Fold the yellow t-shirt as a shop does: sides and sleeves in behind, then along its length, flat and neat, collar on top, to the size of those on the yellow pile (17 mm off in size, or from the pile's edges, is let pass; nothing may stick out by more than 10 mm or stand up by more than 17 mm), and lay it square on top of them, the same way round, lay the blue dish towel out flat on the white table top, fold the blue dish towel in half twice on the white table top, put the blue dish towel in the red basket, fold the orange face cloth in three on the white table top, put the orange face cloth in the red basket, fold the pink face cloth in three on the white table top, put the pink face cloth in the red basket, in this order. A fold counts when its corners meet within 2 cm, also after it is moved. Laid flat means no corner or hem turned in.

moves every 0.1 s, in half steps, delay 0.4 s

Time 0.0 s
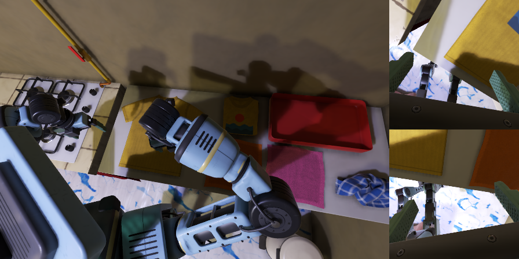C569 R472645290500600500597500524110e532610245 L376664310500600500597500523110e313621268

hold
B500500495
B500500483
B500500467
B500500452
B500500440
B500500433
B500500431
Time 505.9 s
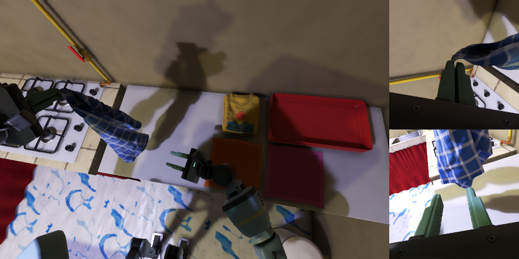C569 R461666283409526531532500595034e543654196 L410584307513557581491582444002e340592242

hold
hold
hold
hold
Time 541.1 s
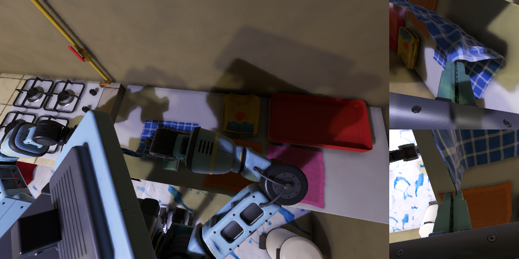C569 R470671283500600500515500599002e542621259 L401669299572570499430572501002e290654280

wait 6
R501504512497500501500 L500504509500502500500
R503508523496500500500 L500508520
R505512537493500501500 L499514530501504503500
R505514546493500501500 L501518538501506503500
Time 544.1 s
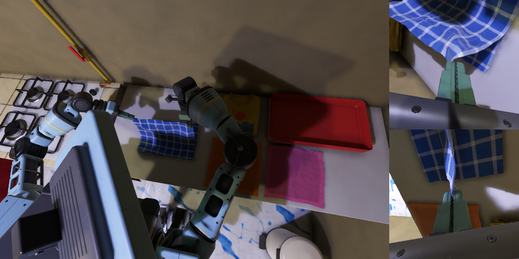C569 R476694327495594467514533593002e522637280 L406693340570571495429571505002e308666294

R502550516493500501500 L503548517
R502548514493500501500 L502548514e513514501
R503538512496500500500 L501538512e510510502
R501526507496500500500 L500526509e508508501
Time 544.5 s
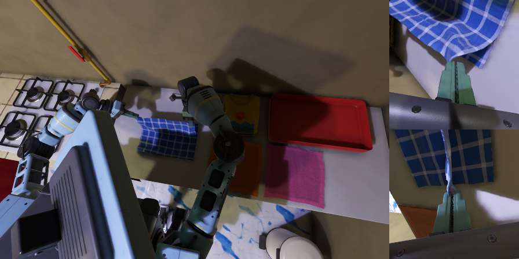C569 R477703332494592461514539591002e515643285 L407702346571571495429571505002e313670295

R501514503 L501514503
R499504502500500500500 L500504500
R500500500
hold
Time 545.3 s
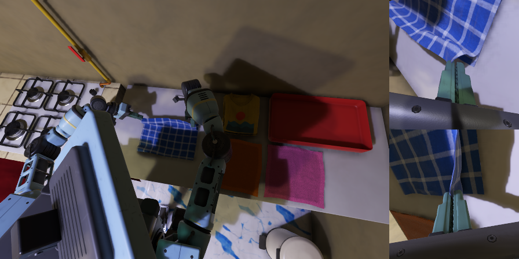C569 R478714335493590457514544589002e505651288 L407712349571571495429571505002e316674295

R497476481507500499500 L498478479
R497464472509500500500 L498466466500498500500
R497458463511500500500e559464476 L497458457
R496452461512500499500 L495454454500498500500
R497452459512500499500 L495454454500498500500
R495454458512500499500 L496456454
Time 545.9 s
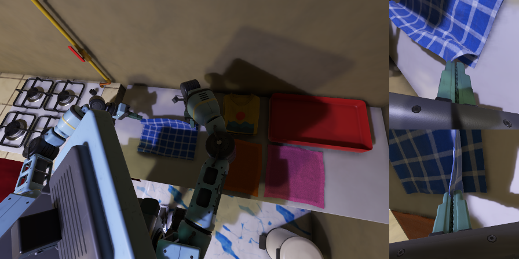C569 R477711334494591459514541590002e510649286 L407710347570571495429571504002e314673294

R495456458512500499500 L496456454498498499500
R495456458512500499500 L495458454e473474488
R494458455512500499500 L493460453
R494458455512500499500e529470474 L493460453500500500500
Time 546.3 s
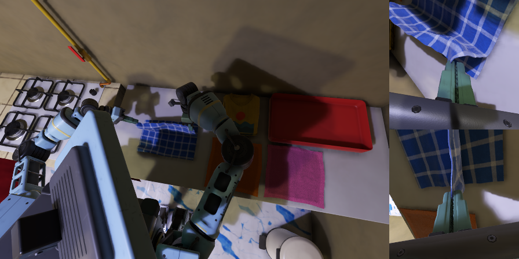C569 R476701325495594467514533593002e522641281 L406701337570571497429570503002e307670291

R494460455510500498500e528468473 L493460453
R493462453510500498500 L493462453
R494464451512500499500 L494464451
R494466451512500499500 L494466449
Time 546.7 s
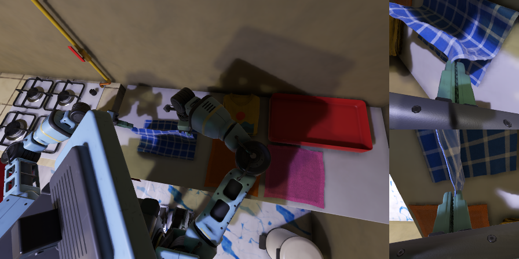C569 R475693317496597475515525596002e531635274 L405693328571571498429571502002e301665288

R493468448512500499500 L493468448
R492474446512500499500 L492474446
R491480443511500500500e519480473 L492480444
R491488441509500500500 L491490441
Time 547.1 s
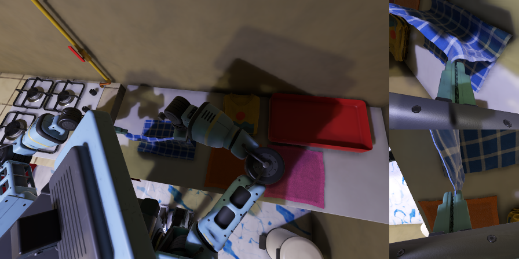C569 R473684306498599485515515598002e536630269 L403684317571571498429571502002e297661285

R491496441510500498500 L491496441
R492500455507500499500 L492500455
R496502470504500500500 L494502469e487488485
R498502484 L498502484
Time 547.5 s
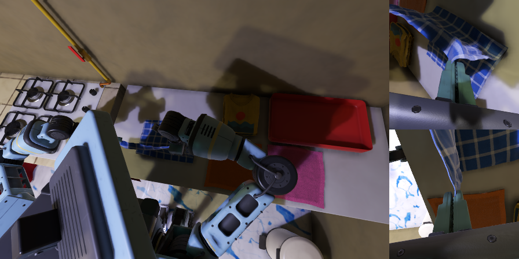C569 R472678294499600494515506599002e541626263 L401678305570571498429571502002e292658281

hold
R500500500
hold
hold
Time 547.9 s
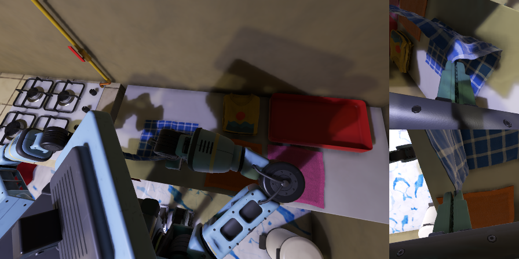C569 R470678284500600500515500599002e543624260 L400678295571571498429571502002e288656277

hold
hold
hold
hold
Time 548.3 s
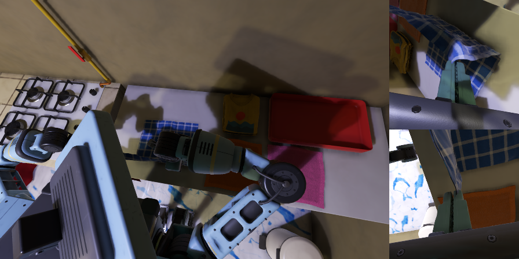C569 R470678283500600500515500599002e543624260 L400678294570571498429571502002e288656277

hold
hold
hold
hold
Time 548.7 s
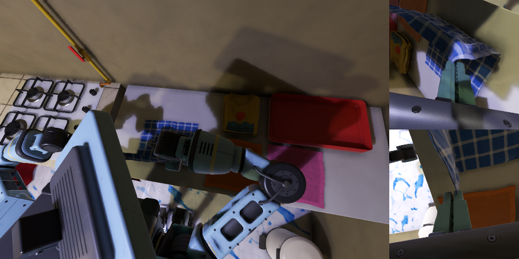C569 R470678283500600500515500599002e543624260 L400678294570571498429570502002e288656277

hold
hold
hold
R502502510498500499500 L500504509
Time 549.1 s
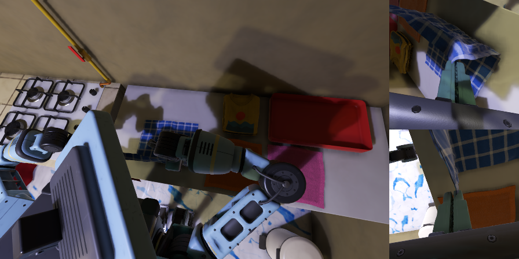C569 R470678283500600500515500599002e543624260 L400678294570571498429570502002e288656277

R504506521496500500500 L503510519500502500500
R505510533493500501500 L504516530
R506514540493500501500 L505520537500502500500
R507516543493500501500 L507522538500502500500
R507518543493500501500 L507524538500502500500
R506520540491500500500e488510517 L504524539
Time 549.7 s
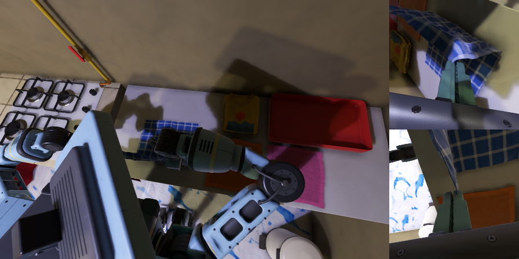C569 R470678285500600499515501599002e543625260 L400679295570571498429571502002e289657277

R506522540491500500500e485506518 L504526539500502500500
R504522539493500501500 L505528537
R505526537493500501500 L506528536
R506528536491500500500 L504528535502500501500
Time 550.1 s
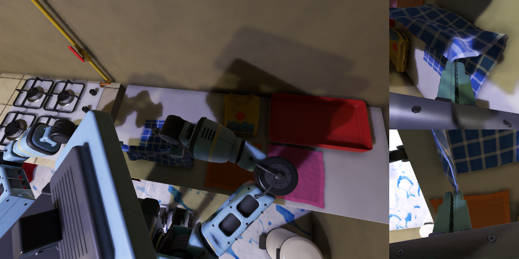C569 R472682294499600492515508598002e541628264 L401683304571571496429571504002e292660280

R506528536491500500500 L504530535
R504528535493500501500 L504530535
R504530535493500501500 L504530535
R505530533490500502500 L504530535
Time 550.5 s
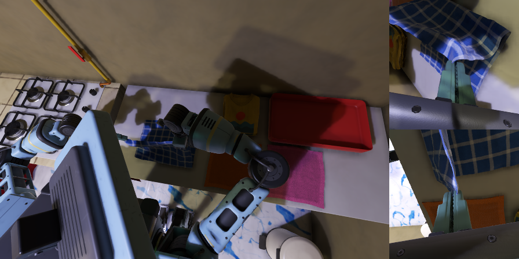C569 R473686302498599486515514598002e538631268 L402689311571571495430571504002e295663283

R505530533490500502500 L504530535
R504530535493500501500 L504530535
R505532533493500501500 L503530532
R505530533491500500500 L503530532
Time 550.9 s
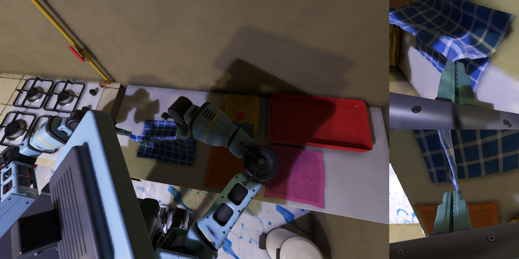C569 R474693310497598479515521597002e534635272 L403696320570571495429571505002e298667285

R503530532491500500500e468514523 L505530533e517508512
R502532534491500500500 L502530534
R503532532490500502500 L502528534
R504532530490500502500 L503530532
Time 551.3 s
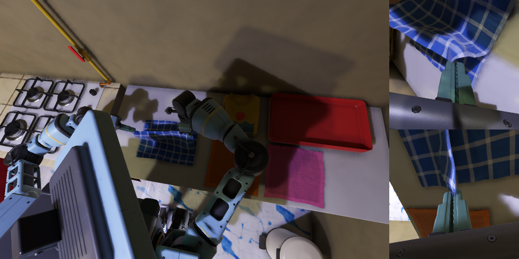C569 R475700318496596472515528595002e529639276 L404702327571571495429571505002e302670287

R505530533491500500500 L503530532
R505532533491500500500 L503530532
R503530532491500500500 L504528530
R502526525493500501500 L502522525
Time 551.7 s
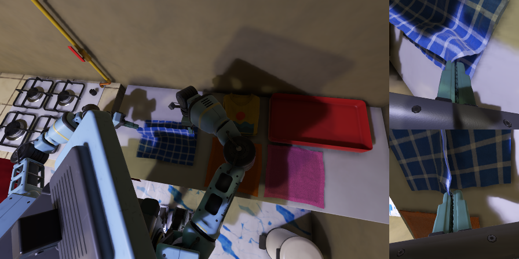C569 R476706325495593465514536592002e521644281 L405709335571571495430571505002e306672289

R502518516496500500500 L501516518
R501508507 L500508509
hold
hold
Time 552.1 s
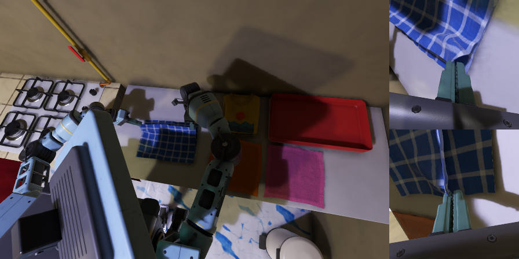C569 R477712331494591459514541590002e511649286 L406714341571571495430571505002e311675291

hold
hold
R500504504 L502502505
R503510508497500501500 L501506512
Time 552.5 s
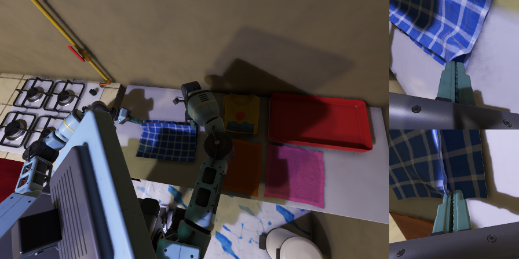C569 R477715334493590457514544589002e507651287 L406717344571571495430571505002e313676292

R505516509 L501510518500502500500
R506518511497500501500 L502512521
R505518513498500499500 L504512521
R505518513496500498500 L501512522
R505516509 L501508518502502501500
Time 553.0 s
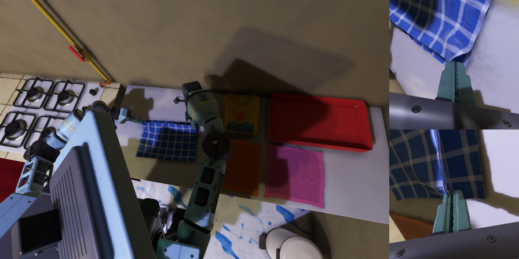C569 R478717335493589456514545588002e506652288 L406718345571571495430571505002e314677292

R504510506 L501506513
R503504503500500500500
hold
hold
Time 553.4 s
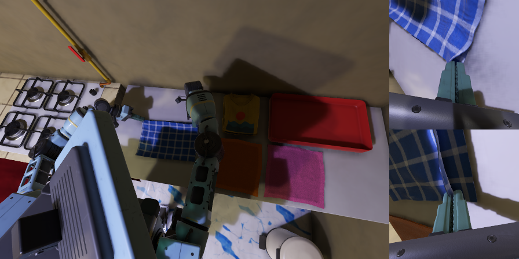C569 R479721338493588454514547587002e499655289 L407721350571571494430571505002e318678294

hold
hold
R500500500500500500522 L500500500498500499516
hold
hold
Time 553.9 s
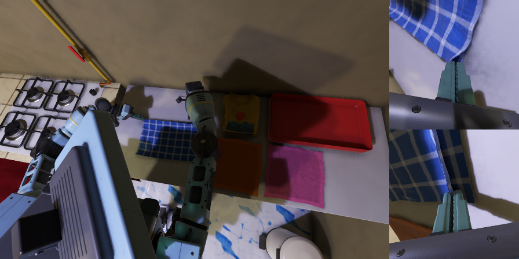C569 R479722338493588454514547587002e496657290 L407721351570571494430571506002e319678295

hold
hold
hold
hold
hold
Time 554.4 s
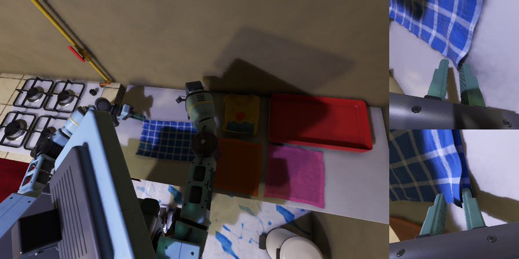C569 R479722338493588454514547587024e496657290 L407721351571570494430571506018e319678295

R501492507 L495492502
R502484514 L487484501
R500474515504500500500 L479474502500496504500e478476499
R500466511509500500500 L476468500500492509500
R500460504514500498500 L476464496501488512500
R498460499517500497500e567456487 L476466494501486513500
R495458496519500497500 L478464495500484515500
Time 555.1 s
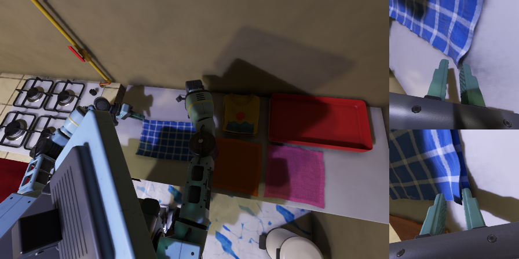C569 R480720340493588454514547587024e493656290 L405719351571570494430571506018e318677295

R494460493521500498500 L478466495498484514500
R496470494516500498500 L484474497499486513500
R497478497511500500500 L488482497500490509500
R498490499 L494492499
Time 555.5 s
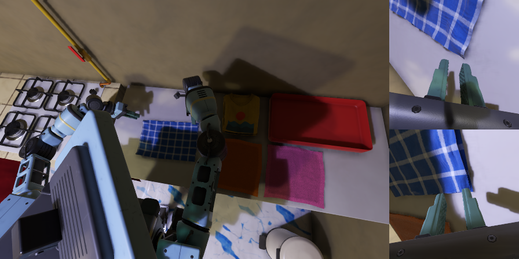C569 R479712341495592462514538591024e503649289 L400712351565576500424565500018e312671294

hold
R498500499500500500500
hold
hold
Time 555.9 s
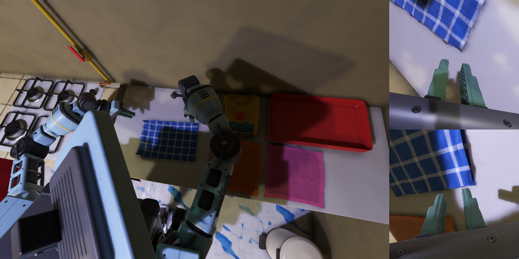C569 R478705340496596474515527595024e513643285 L397706350557582506419558492018e309666294

R487502494503500499540 L494494495499492502540
R473504488507498499540 L487488490498484504540
R457506478509498500540 L481480483498478504540
R447508472512498499540e509488495 L479476479498472505527
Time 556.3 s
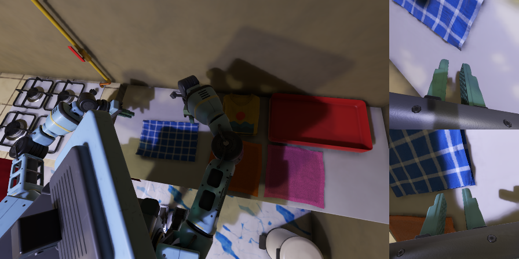C569 R478705340496597474515526595024e514643285 L396706350557582506419558491018e309666294

R441510469512498499532 L475474478498468505500
R441510471512498499500 L473474477498468505500
R442514472512498499500 L473476477498466505500
R444514473512496499500 L473476477498466504500
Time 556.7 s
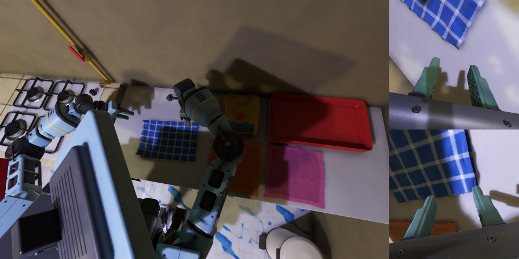C569 R474705338497597477514523596051e515642284 L395704348555583510419556484041e305664292

R451516473511496500500 L474476475498466504500e475478482
R454518475509498500500 L475476473498466504500
R457520478509500500500 L476478471499466502500
R459522479506498501500e484502506 L474478471500466500500
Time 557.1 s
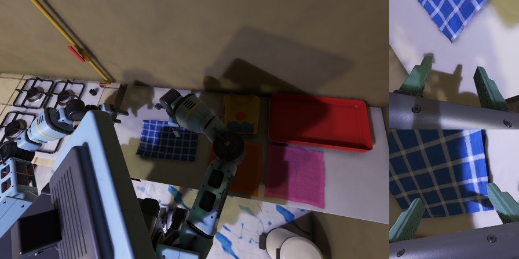C569 R460708331499599487513513598090e515641285 L388698343547585523424552462060e299660288

R464524482506498501500 L475480469498466499500
R470524484 L476482470498466499500
R475526487504500500500 L479484473499466502500
R480526491504498500500 L480484476499466502500
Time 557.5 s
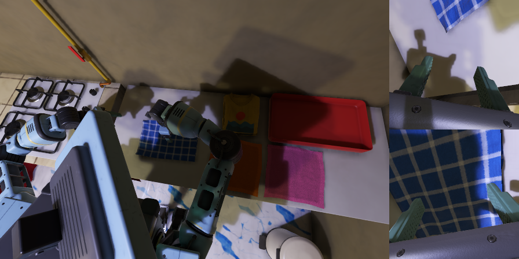C569 R451711326500600494511506599090e512642286 L384694338539586532433550446060e294656284

R487528494 L482484477500466500500
R495528498 L483486479500468500500
R500524500 L490490484500474500500
R500516500 L494496489500482500500
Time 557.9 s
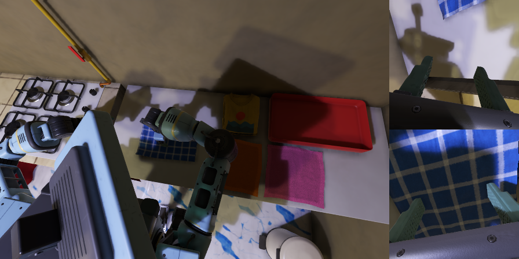C569 R443717322500600498511502599090e508644287 L377689331528586542451550429060e291654281

R500508500 L496498494
hold
R500500500 L500500500
hold
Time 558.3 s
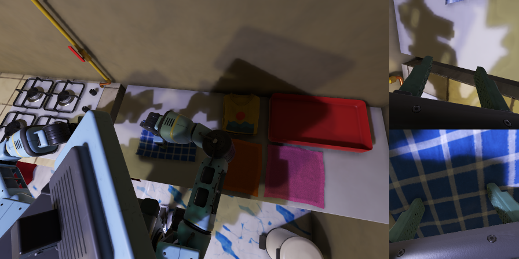C569 R442723322500600500510500600090e507647288 L374686326518586547469551419060e291653281

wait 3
R500502500
R500504500
R500504500
R500502500
R500504500
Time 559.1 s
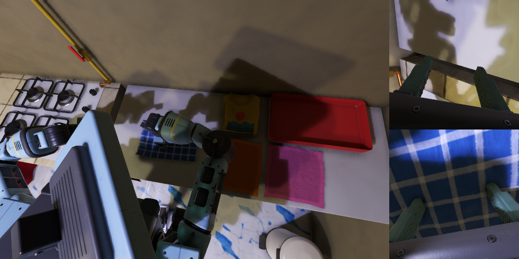C569 R442724321500600500510500600090e507648288 L374686326517586548472551418060e291653281

hold
hold
R500502500500502500500
R498502499500506500500
R497504497500512500500
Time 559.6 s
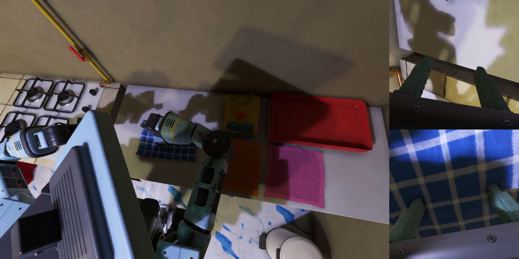C569 R442725321500600500510500600090e507648288 L374686326517586548472551418060e291653281

R498502495500520500500
R496502494500526500500
R496504494500528500500
R494502493500528500500
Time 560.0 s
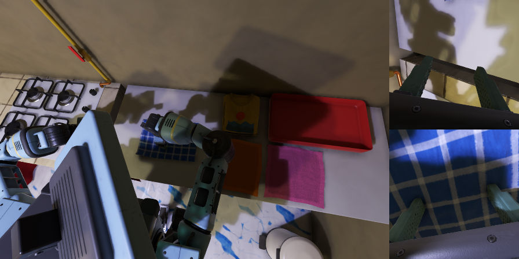C569 R441725321500600500512500599090e507648288 L374686326517586548472551418060e291653281

R494502493500528500500
R494504493500528500500
R495504491500528500500
R496502489500528500500
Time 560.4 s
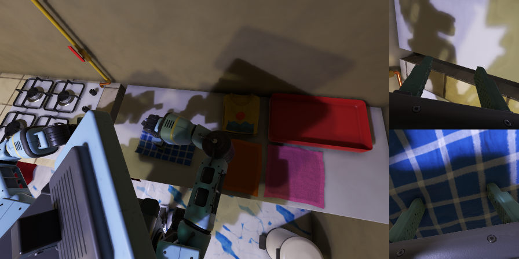C569 R441725320500600500530500595090e507649288 L374686326517586548472551418060e291653281

R496502489500528500500
R496504489500528500500
R494504489500528500500
R495502487500528500500
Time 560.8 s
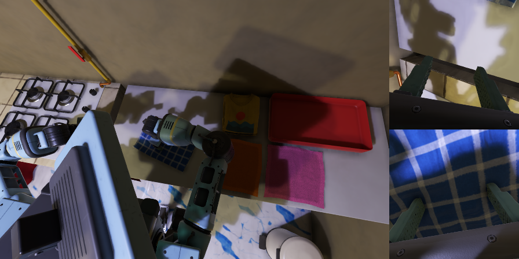C569 R440725319500600500547500588090e506650288 L374686326517586548472551418060e291653281

R495502487500528500500
R494504489500528500500
R495504487500526500500
R493502486500526500500
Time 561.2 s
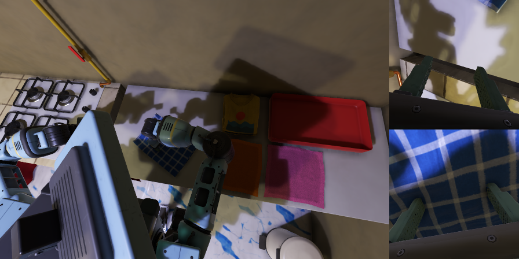C569 R438725316500600500566500575090e507650287 L374686326517586548472551418060e291653281

R493502486498528499500
R493502486498528499500
R494504484500528500500
R494502484500528500500
